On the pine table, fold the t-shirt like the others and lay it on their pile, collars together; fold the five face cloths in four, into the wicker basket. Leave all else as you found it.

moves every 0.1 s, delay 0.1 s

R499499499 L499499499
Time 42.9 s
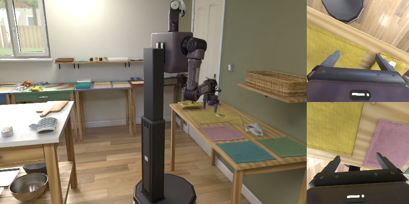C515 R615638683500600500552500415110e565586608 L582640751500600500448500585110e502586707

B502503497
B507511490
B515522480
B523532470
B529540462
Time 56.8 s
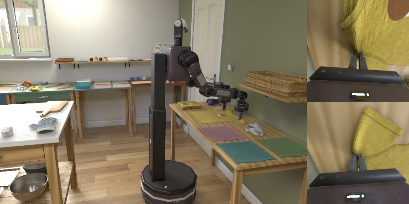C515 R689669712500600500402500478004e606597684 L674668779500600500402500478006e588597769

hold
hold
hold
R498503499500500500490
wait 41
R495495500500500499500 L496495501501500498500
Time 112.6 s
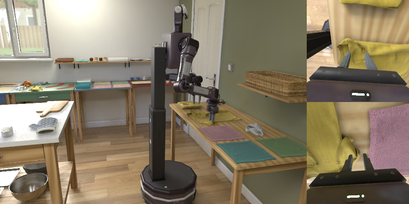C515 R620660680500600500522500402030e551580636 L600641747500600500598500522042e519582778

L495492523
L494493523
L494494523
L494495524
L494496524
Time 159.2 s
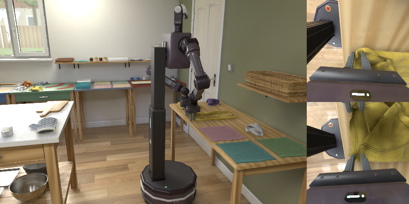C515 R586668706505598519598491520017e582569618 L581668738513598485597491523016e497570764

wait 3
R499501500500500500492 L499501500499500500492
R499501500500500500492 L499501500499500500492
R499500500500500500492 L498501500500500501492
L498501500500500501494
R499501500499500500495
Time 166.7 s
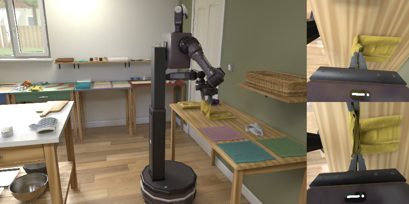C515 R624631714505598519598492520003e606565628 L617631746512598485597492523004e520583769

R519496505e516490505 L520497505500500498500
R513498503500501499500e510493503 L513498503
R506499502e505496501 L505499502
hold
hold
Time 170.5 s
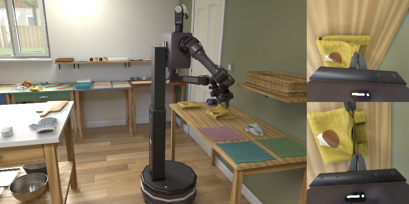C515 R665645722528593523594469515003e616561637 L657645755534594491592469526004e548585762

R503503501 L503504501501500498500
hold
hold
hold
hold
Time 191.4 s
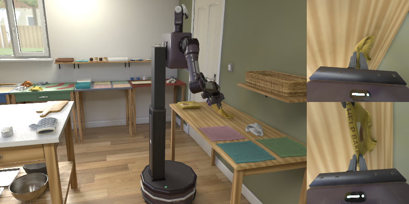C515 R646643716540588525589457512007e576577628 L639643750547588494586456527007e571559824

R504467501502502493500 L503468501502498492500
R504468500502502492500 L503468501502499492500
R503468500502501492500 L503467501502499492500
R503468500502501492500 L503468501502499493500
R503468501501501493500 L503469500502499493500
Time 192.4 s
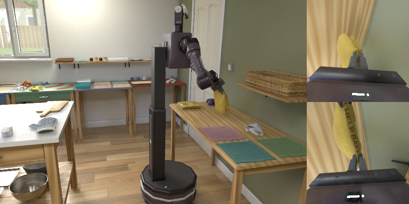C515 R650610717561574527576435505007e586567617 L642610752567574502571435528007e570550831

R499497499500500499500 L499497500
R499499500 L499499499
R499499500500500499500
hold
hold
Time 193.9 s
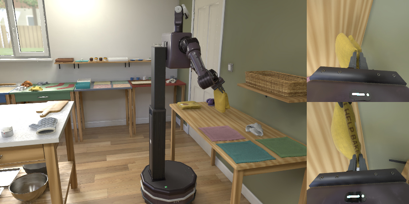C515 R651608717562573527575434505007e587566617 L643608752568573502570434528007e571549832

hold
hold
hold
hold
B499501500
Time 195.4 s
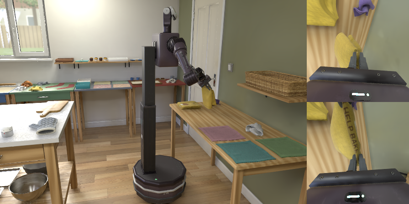C515 R628608747562573527575434505007e565566647 L620608782568573502570434528007e548549862

B473559501
B475555501
B476551501
B479546501
B482538501
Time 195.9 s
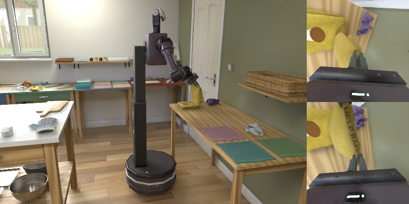C515 R606608776562573527575434506007e544566675 L598608811568573502570434528007e526549889

B486530501
B490521500
B495511500
hold
R501500497
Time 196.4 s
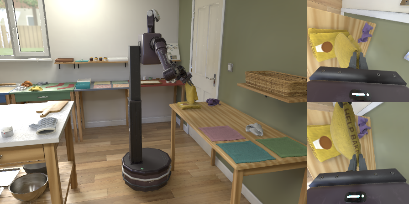C515 R596608789562573527575434506007e534566688 L588608824568573502570434528007e516549902

hold
hold
hold
hold
hold
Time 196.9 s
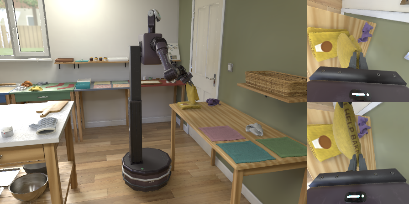C515 R597608788562573528575434506007e535566687 L588608823568573503570434528007e516549902

hold
hold
hold
hold
R498499500
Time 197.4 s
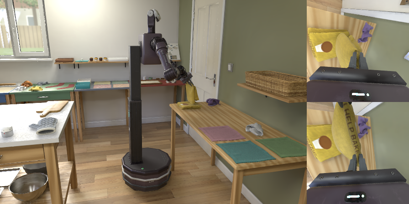C515 R597608788562573528575434506007e535566688 L588608823568573503570434528007e516549902

hold
hold
hold
hold
hold
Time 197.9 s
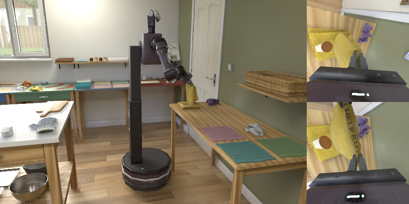C515 R597608788562573528575434506007e535566688 L588608823568573503570434528007e516549902

hold
hold
hold
hold
R504499501 L504499501
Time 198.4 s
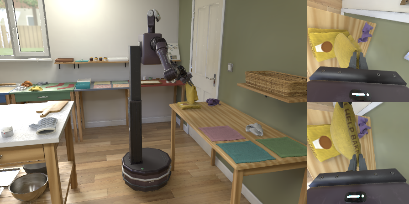C515 R597608788562573528575434506007e535566688 L588608823568573503570434528007e516549902

R511499502500500499500 L511499503
R518499504 L518499505500500499500
R523499504501501498500 L523499506500500498500
R524498504 L525499507501500498500
R523498504501501498500 L524498506501500498500
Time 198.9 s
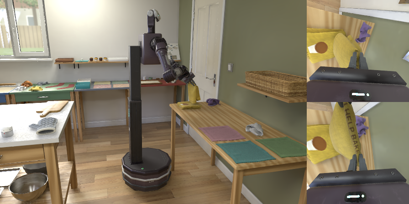C515 R604608790563573528575434505007e534570692 L596608825569573503569433528007e516551901

R520498503 L521498505500500498500
R517498502500501498500 L517498504500500498500
R512499502500501498500 L512497503501500498500
R509499502501500497500 L509498503501500498500
R505500501501500497500 L505500502500500498500
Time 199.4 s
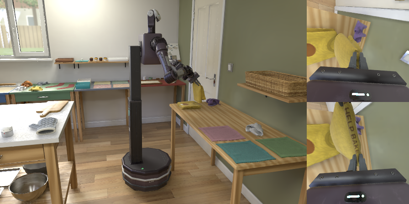C515 R615608792565571527573432504007e536573697 L607608827571571503567431527007e519552899

R501503499 L501504501500500497500
R499511499500501497500 L499511500501499497500
R497518499501501496500 L497517500501499497500
R495518498 L494518500501500497500
R492514497500501498500 L491515499501500497500
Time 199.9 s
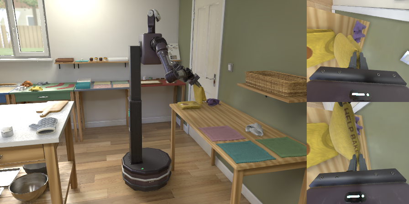C515 R616613792568567528570428502007e538571696 L608613828573568504565429527007e522550899

R487512497500501498500 L487512497
R484511496 L484511496500499498500
R482511495500500498500 L482511496
R481511495500500498500 L482511496501500498500e510496496
R482511496501501498500 L483511497
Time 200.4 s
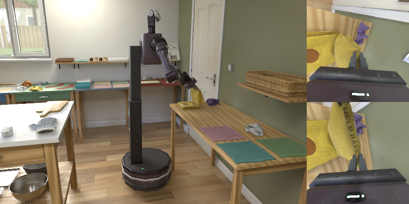C515 R610620790570566527568426502007e537570694 L602620826575565505562427527007e525548898

R484512497 L484511498
R485512497500500499500 L484512498500499499500
R485512497 L485512497
R485512496500500499500 L485512496
R485512496 L484512497501500499500
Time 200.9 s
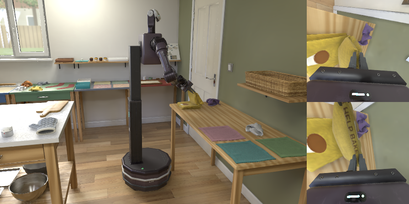C515 R601627789571564528567425501007e534571693 L593627825576564505561426527007e529548895

R485512496 L484513497
R485513497500501499500 L486513497
R486513497 L486513497500500499500
R486513497500500499500 L486513498e497513491
R486514496 L486513497e490518493
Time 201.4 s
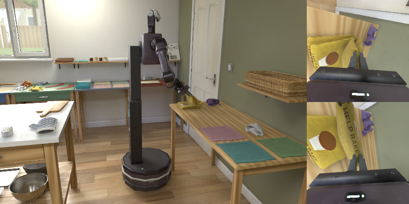C515 R593634787572563527566425500007e530572694 L586635823577564505560425527007e532551890

R487514497 L486514497e488518493
R487514497 L486515498e487517493
R487514497 L487515498e486517493
R488514497 L488514498e485516494
R490513498 L489512498e486514494
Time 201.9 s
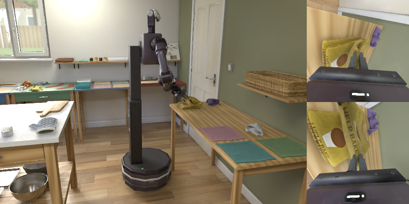C515 R587643785572563528566425501007e527574694 L579643821577563505560425527007e526561886

R492510498 L492509498500499499500e491510495
R494507498 L494507499
R497503499
hold
hold
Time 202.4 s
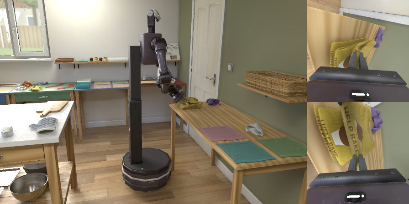C515 R583648785572563528566425501007e525575696 L575648821577563506560424527007e521565884

hold
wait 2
R497502499500500499500 L497502500
R495505498500501498500 L495506500501500498500e493507497
R494508498501501498500 L494508500e490510494
R493509498501500497500 L492509500501499497500e490510493
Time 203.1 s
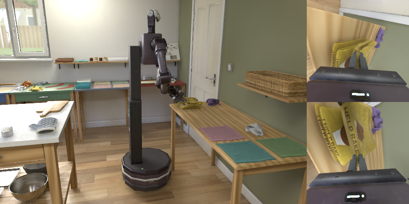C515 R582649784573562527565424500007e525575696 L574650821578562506559424526007e520567883

R493510498500500497500 L493510499
R494511498500501498500 L494511499501499498500
R495509498500501498500 L495509499500500498500
R496507498 L495507499500500498500
R498504499
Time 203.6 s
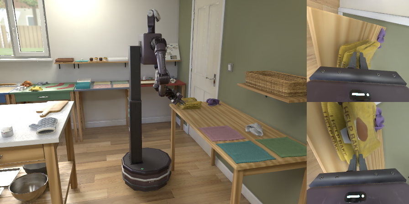C515 R579655784576559528562421499007e522577699 L571655820580559507556422527007e517571879

hold
hold
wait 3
L499500501
R499500500500500500523 L499500501500500500523
R499499500 L499499501
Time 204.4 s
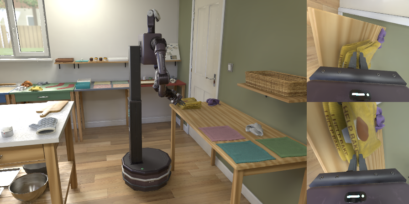C515 R579656783576559528562421499007e522577699 L571656820580559507556421527007e516572878

R500497500 L500497500
hold
hold
R497501499
hold
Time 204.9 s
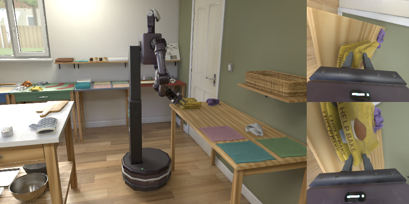C515 R579654783576559528561421499029e522577699 L571655820580559507556421527030e516572879

hold
hold
hold
R499500501e489502501
Re478503502
Re474502503
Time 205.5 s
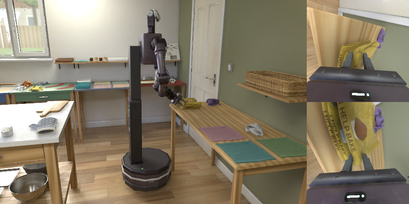C515 R579655783576559527562421499029e520577699 L571655820580559507556421526030e516572878

Re474502504 L499499500
Re473502505
Re473501507
Re473500509
R497499499e479500507 L497499500
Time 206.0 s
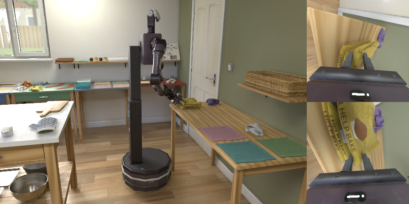C515 R579655783576559528562421499029e505578702 L571655820580559507556421526030e516572878

R494499498e488499501 L494498499
R489497497 L489496498e493503500
R484494496 L485494496
R481490495500500502500 L480491495500500502500
R478488495499499505500 L478488494499501505500
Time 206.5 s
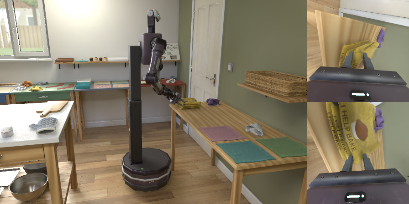C515 R575653783576559528562422500030e498577702 L567653819580559507556421527030e514573878

R482486496498499507500 L482486496498501507500
R489485498497499509500 L489485498498501510500
R496483498496498512500 L495484500498502513500
R501481498496497515500 L499482503498503516500
R503481498496497516500 L501481504498503516500
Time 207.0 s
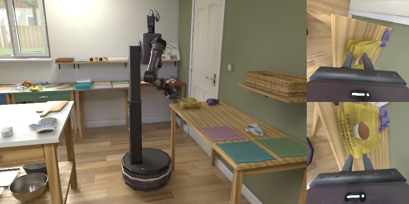C515 R567646781565572526573432504030e496573695 L559646818569572503569433527030e513568887

R503484498496498513500 L502483505498502513500
R503487498496498511500 L501486504498502512500e473489520
R504487498497498511500 L502487504498502511500
R505488498497499510500 L503488504499502510500
R505490499497499509500 L503490504499502510500
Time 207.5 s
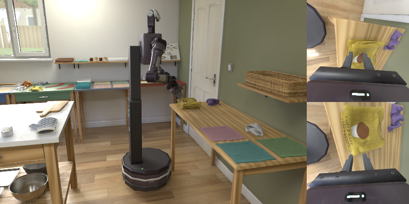C515 R570637780543587523588453512030e500572692 L561637820549587498584453526030e501560900

R508490499497499509500 L506490506499502510500
R511489499497499508500 L510490507500502509500e484529468
R513489500497499508500 L513490508500501509500e496533458
R515490501496499508500 L515490508500501509500e509532452
R515492501497499507500 L516489500499502507500e532514473
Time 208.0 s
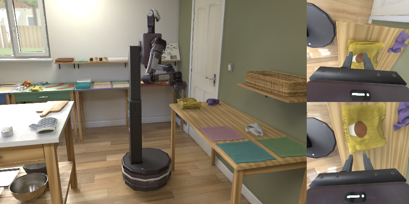C515 R575631779528594518594469516030e493578708 L565631823533594495592469524030e490573887

R512494500498499506500 L515490494498503504500e555484512
R508496501499499504500 L509496504500501505500e560463534
R507496501499499503500 L504500513502499506500e542469524
R507496500498500503500 L505498509501499505500e524484507
R510496501498500504500 L508496503500501505500e523488500
